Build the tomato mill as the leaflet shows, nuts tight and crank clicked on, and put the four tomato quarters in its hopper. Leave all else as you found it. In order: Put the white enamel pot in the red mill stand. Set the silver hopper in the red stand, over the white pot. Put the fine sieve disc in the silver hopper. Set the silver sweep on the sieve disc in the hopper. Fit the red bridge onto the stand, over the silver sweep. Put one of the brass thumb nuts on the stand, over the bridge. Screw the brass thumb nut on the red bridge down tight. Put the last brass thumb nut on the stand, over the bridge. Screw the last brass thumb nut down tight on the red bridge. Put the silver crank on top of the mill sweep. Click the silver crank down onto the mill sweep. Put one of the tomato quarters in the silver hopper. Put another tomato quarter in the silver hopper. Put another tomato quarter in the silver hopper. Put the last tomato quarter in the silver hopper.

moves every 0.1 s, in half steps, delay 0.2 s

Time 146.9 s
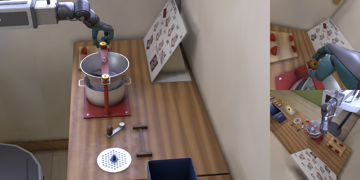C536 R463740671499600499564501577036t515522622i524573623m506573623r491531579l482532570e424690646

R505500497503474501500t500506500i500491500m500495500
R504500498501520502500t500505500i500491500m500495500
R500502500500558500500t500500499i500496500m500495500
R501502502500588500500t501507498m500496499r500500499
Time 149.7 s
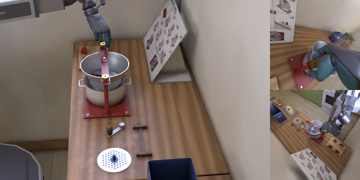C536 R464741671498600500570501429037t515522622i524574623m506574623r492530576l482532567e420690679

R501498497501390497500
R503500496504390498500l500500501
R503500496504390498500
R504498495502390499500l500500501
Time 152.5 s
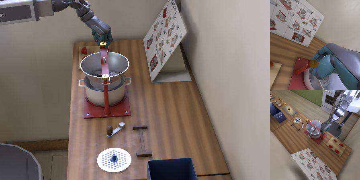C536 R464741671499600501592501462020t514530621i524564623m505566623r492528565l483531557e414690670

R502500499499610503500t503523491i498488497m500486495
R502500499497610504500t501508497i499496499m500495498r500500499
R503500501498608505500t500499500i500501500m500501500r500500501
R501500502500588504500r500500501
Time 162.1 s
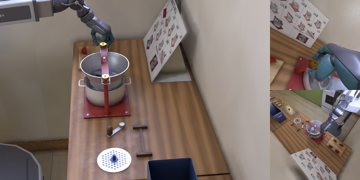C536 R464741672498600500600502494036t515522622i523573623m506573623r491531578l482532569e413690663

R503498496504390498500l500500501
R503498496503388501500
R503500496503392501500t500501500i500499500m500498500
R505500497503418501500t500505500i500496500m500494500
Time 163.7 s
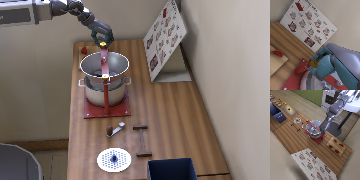C536 R464741671498600501600502502020t515530621i524563623m505566623r492530573l484531564e413691660

R502500499498610501500
R503500501496610502500i496483495r500499496
R502500499497610504500t502523491i497487497m501486495
R502500499499610503500t501508498i499496499m501495499r500501500
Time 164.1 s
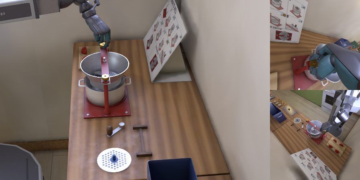C536 R464741671500600501569501428019t515530621i525563623m504565623r492529569l484530559e419691679

R502500499499608503500t500499500i501500500m500501500r500501502l500500501
R502500499499588503500i500501500
R502500499499556503500m500500499r500500501
R500500500500502504500t500500499i500501499m500500499
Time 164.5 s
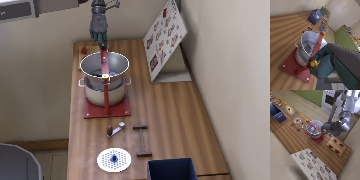C536 R464741671501600501493501400021t515529622i525564623m504566624r492529569l483530558e439690689

R500500500501452502500t500498499i500503499m500502499
R500500500500416500500t500493500i499507499m500506500r500500502l500500504
R500498500500396500500i499508500m501508500r500501505l500501507
R500498500500390500500t501496501i499505500m502504500r500501503l499502508
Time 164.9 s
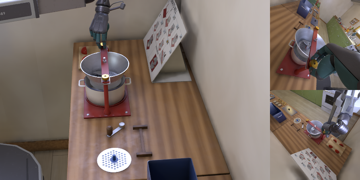C536 R464741671500600500486500401024t515528621i525567623m504568623r492529570l483530559e442691690

R500500500502390499500r500501503
R501500497502390499500r499501503l499501505
R501498497501390497500i499499500m501499500l500501502
R501498497501390497500r500501502l500501502
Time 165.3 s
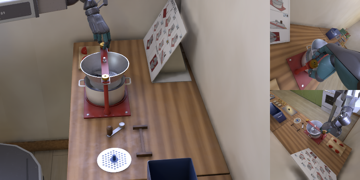C536 R464741671498600500562501422037t515522622i524574623m505574623r492530574l482531567e422690681

R501500497503388496500l500501502
R501500497504390498500r500500501
R503498496502390499500
R503498496502390499500
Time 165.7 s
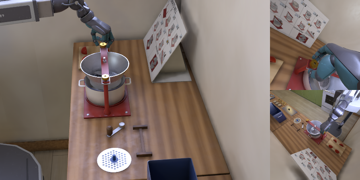C536 R464741671498600499600502494036t515522622i523573623m506573623r492531578l482532569e413691663

R503498496504390498500
R505498497504390500500
R505500497503394501500t500502500i500501500m500498500
R504500498503418501500t500505500i500497500m500495500
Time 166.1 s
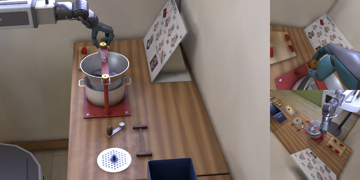C536 R464741671499600499572502569036t515522622i523573623m506573623r491531578l482532570e422690647

R502500499503448501500t500508500i500493500m500491500
R502500499503474501500t500509500i500490500m500495500
R504500498501492502500t500501500m500495500
Rt499498500i500497501m500500499
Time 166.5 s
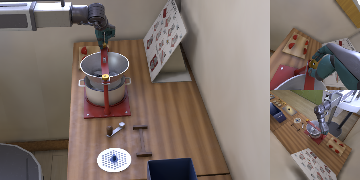C536 R464741671500600500519500598028t515526622i523570623m506568623r491531578l482532570e438691642

Rt500508497i500499499m500495498r500500499
R501500497500502500500t501521493i499493498m499490496r500499496l501499497
R502500499500516500500t503531487i498486496m499484494l502499496
R500500500500536500500t503531487i498484495m499483493r500499496
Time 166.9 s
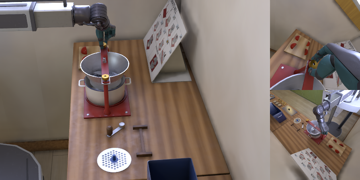C536 R464741671499600500515500599024t515527622i524565623m506566623r491531578l482532570e439691642

R501500502500566500500t502523491i498489497m500487495r500499496l502500496
R501500502500594500500t502521492i498491497m500488495r500499496l501500496
R500500500500608500500t503524490i498490497m500487495r500499496l501499496
R500500500499610498500t504527489i498488497m499485494r500499496l501499496
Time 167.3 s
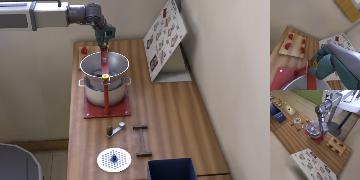C536 R464741671499600500543500590020t515529622i524564623m506565623r491530574l483531566e431691643

R501500502497610499500t504529487i498486496m499483493r500499496l501500496
R501500502499604498500r500499496
R501500502499582498500r500499496l500500498
R501500502499556498500r500500496l500500498
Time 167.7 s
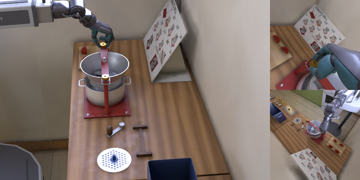C536 R464741671498600500595502530020t515530622i524565623m506566623r492529570l484531560e415691655

R503500501500546500500
R503500501500544500500
R501500502498542501500r500500497
R503500501498542501500
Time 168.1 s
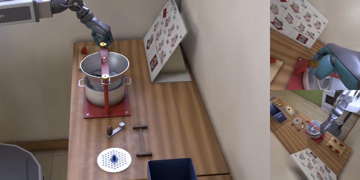C536 R464741671500600501598500480020t515530622i524564623m506566623r492528566l483531557e412691666

R503500501498544501500
R500500500500544500500
R501500502501542502500
R503500501499542503500
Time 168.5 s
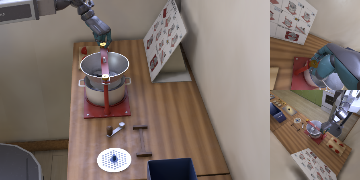C536 R464741671500600500587500450020t514530621i524564623m506566623r492528565l483531556e415691673

R502500499498544501500
R500500500500544500500t508528488i497486496m500482492r500501498
R502500499501542502500
R502500499501542502500
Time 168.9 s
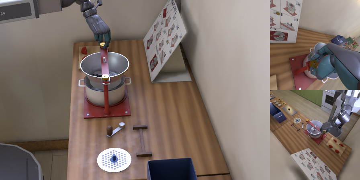C536 R464741671500600500566500425020t512530621i524564623m506566623r492528565l483531556e420691680

R500500500501544502500
R500500500499544503500t510528488m499481492
R500500500499542503500
R500500500500540500500t512528487i497485495
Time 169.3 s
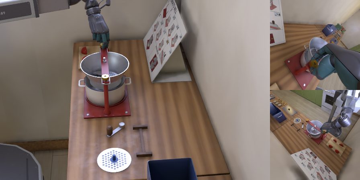C536 R464741671500600500539500408020t511531621i524564623m507567623r492529564l483531556e427691685

R500500500500532500500
R500500500501522502500
R500500500501516502500t514528487m498480491
R500500500500514500500
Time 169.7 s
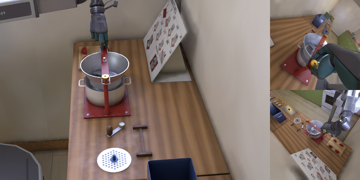C536 R465741671500600499512499401020t510531621i525564622m508567623r492529564l483531556e435691689

R503500501500514500500t515528487i496484495
R503500501501516502500
R503500501501516502500t517528486
R503500501501514502500
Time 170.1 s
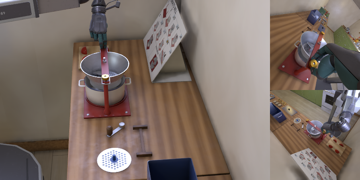C536 R464741671500600499501499400019t510531621i524564622m508566623r492529564l483531556e437691689

R503500501502514499500
R503500501502516499500
R502500499501496502500t518529486
hold
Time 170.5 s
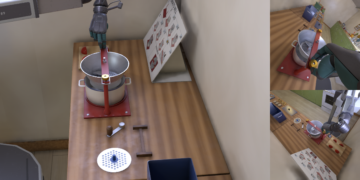C536 R464741671500600499490499401019t511531621i524565622m508566623r492529564l483531556e440691690

R502500499500496500500
R504500500
hold
Rt511518493i498490497m498489495r500500499
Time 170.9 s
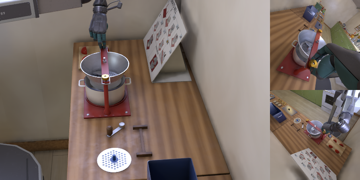C536 R464741671499600499493499400020t512530621i524565622m508565623r492529564l483531556e440691690

Rt502503499i500498499m500498499r500500499
Rt500499500i500501500m500501500r499500500l499500500
Rr499500500l499500500
Rt501499500i500501500m501500500r500500499l501500500
Rm501500500r501500500l501500500
Rt501496500i500504500m500503500
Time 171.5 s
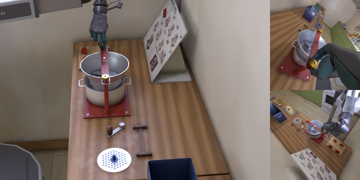C536 R464741671499600499492499400024t511528621i524567623m508567623r492529564l482531556e440691690

Rt503491500i500508500m499507499r500501506l500500506
Rt503493500m499508499r499501506l500499507
Rt502497500i500504500m499503500l500500507
Ri500500501r499500506l500500506
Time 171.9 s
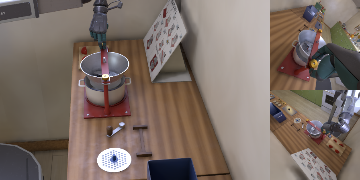C536 R464741671499600499492499400035t513522621i524573623m508572623r493529567l483531559e440691690

R501494497i500498500r500500505l500502508
R501476497r500500504
R498462492t501501501r500501503l500502504
R494460471500498500500l500501502
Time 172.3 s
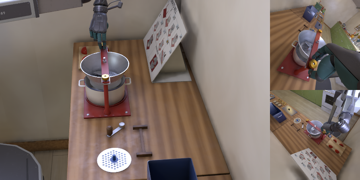C536 R464740671499600499492499400038t514521621i524574623m507574623r492530575l482531567e440690690

R488466446500492500500r499501501l500501502
R483466419500480500500
R481470402500470500500
R484476398500466500500
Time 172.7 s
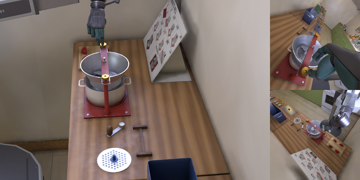C536 R462732663499600500497500400036t515522622i524573623m507574623r491531578l482532570e437684684

R488482396498462501500
R489488395497462499500
R494494395499462498500
R498500395500462500500
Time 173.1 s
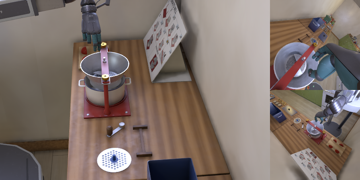C536 R459727640499600500524500403036t515522622i524573623m507574623r491531578l482532570e426679664

R504508397500462500500
R508516397499462498500
R511524398499462498500
R516532400499462498500
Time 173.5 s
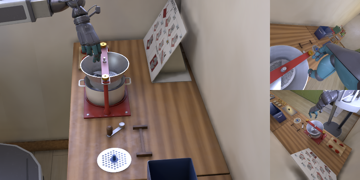C536 R458727617499600500551501414036t515522622i524573623m507574623r491531578l482532570e418679642

R521542404499462498500
R524550411499462498500
R527556417499462498500
R531566424499462498500
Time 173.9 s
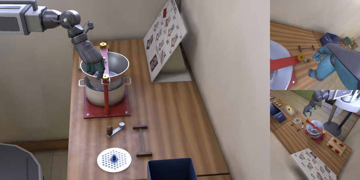C536 R461735596499600500574501432036t515522622i524573623m507574623r491531578l482532570e415685619

R533574429500462500500
R535580437500462500500
R534586449499464498500
R531592460500468500500
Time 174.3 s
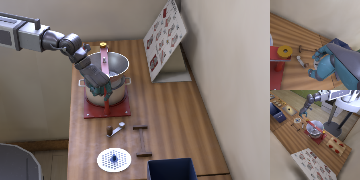C536 R468749579499600500590501457036t515522622i524573623m507574623r491531578l482532570e418696599

R526588471500476500500
R517570485500486500500
R508544494
R502520499
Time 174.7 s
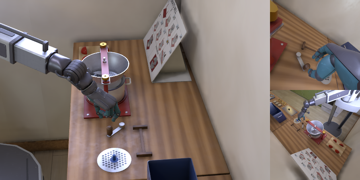C536 R473768571499600500597501477036t515522622i524573623m507574623r491531578l482532570e423711586

R501506502
hold
hold
hold
hold
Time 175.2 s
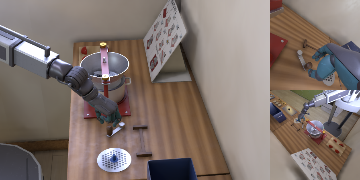C536 R474772571499600500597501478036t515522622i524573623m507574623r491531578l482532570e424717584

R503500501
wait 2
R502518504
R505536504501498497500t500502500m499498500
R505540504t500506500i500497501m499495500
R503534501
R501520502t500505500i500496500m500495500
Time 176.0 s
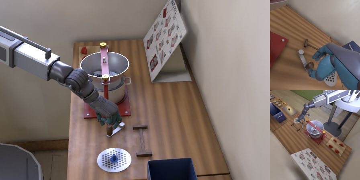C536 R474776572500600500598500478036t515522622i524573623m507573623r491531578l482532570e425720584

Rt500505500i500494500m500495500
Rt500505499i500492499m500495500
R502500499t500505500m500495500
Rt499500500i500494499m500500499
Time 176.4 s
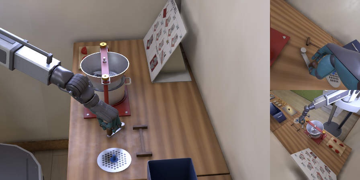C536 R474781572500600500598500479024t515529622i524568623m506567623r491531578l482532570e425724584

hold
Rt500503499i500501500m500498499
Rt501510497i499501500m500494499r500500498l501500499
Rt502515495i499498499m500491498r501499496l501499496
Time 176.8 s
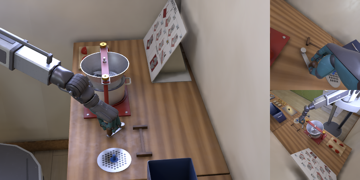C536 R474781572500600500598500479020t515529623i524562623m506567623r491531578l482532570e425724584

Rt501515495i499495499l502499496
Rt501513496m500491497r500499496l502499496
Rr500499496l502500496
Ri499495499m500490497r500499496l501499496
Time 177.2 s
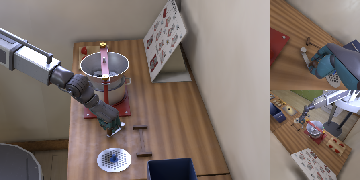C536 R474781572500600500598500479017t516532622i524562622m506566623r492531575l482532567e425724584

Rt501513496r500499496l501499496
R501498502t501514495m499490496r500499496l500499496
R501480502t501515495r500499496
R504458503r500499496l500500498
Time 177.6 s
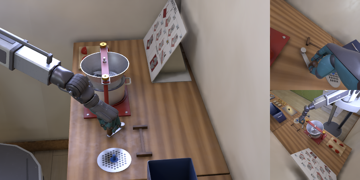C536 R474781572500600500598500479017t516531622i524562623m507566624r492529571l484531562e425724584

R514432511500494500500i499495498r500499496l501501498
R524414521501486502500t501516494i499494498m500489496r500500496
R530408532503476501500t501518493l500501499
R529410539502468499500
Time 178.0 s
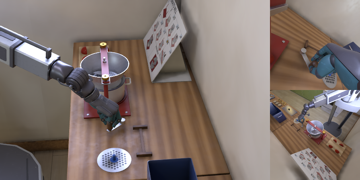C536 R476772573500600500598500480017t516532622i524562622m506565623r492528567l483530558e425717585

R525412545502464499500r500500497
R520414553502464499500t500517494
R514418558504464498500
R506422564504464500500
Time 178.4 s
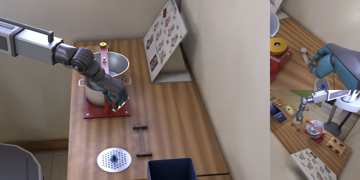C536 R481752581500600501600500502016t516532622i524561622m506566623r492528565l483531557e431700586

R496428572503464501500
R488436578503464501500
R475448582503464501500
R464460583503464501500
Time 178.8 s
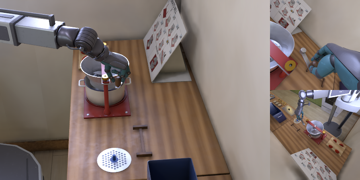C536 R482734595500600502596500529016t515532622i524561622m506566623r492528564l483531557e434685591

R454474582504468500500
R450490575504472503500
R458502555504482503500m500488495
R471510535503494501500
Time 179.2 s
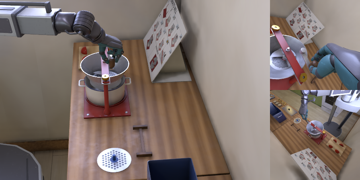C536 R475725613499600503585499553016t515532622i524561622m506566623r492528564l483531557e430678601

R486510516
hold
hold
hold
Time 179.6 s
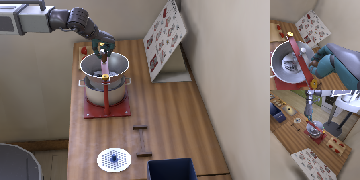C536 R468726622498600504580499560016t515532622i524561622m506566623r492528564l483531557e425679607

hold
R500502500
R500506500499500498500
R502506499498500496500
R503506501498500496500
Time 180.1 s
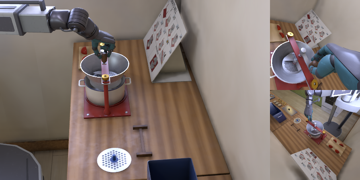C536 R468726622498600504580499560016t515532622i524561622m506566623r492528564l483531557e425679606

R503508501498500496500
R502508499498500496500
R502508499
R502508499501500497500
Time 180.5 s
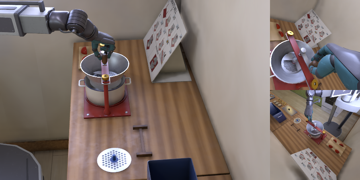C536 R468728622501600503580498560016t515532622i524561622m506566623r492528564l483531557e424680607

R503510501
R503510501
R502510499
R500510500
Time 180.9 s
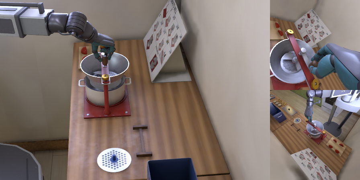C536 R468730621503600503580496560016t515532622i524561622m506566623r492528564l483531557e423682607

R501510502
R503510501
R502510499
R500510500
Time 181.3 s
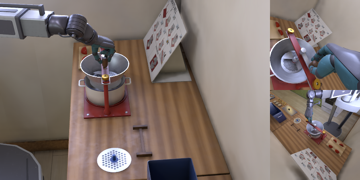C536 R468732621503600503580496560016t515532622i524561622m506566623r492528564l483531557e423684607

hold
R502500499
R503500501
Rt500516495m500487495
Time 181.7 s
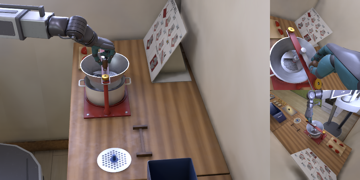C536 R468733621503600503580496560016t515532622i524561622m506566623r492528564l483531557e423685607

hold
hold
hold
Rt500514495i499496499m499490496
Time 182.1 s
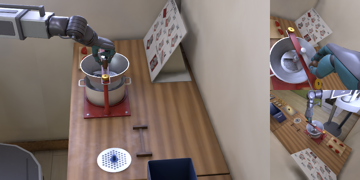C536 R468733621503600503580496560016t515532622i524561622m506566623r492528564l483531557e423685607

Rt500505499i500498500m500496499r500500499
Rt500499500i500501500m500501500r501500500
Rr499500500
Rt500499500i500501500m500501500r499500500
Ri500501500m500501500
Rt500498500i500503500m500502500
Rt500492499i500507500m500506499r500500503l500500502
Ri500509500m500506499r500501506l500500508
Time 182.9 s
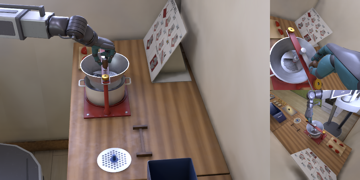C536 R468733621503600503580496560021t515530622i524563622m506568623r492528565l483531557e423685607

Ri500507501m500503500l500500505
Rt500498500r499502508l500501508
R502496499r499502506l500501505
R500482500l499501504
